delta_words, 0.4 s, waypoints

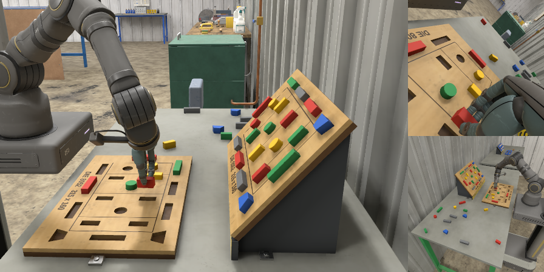R -131 368 753, -1 100 1, 6 -1 100, 10, tips 13 26 104, 17 49 105, 3 48 105. Base. Camera 433, 0 34 94, 100 1 0

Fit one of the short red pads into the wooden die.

R right 3 down 17 near 12 tipnear 1 ccw 1 close 10t500515495i500490496m501495498 B500500500
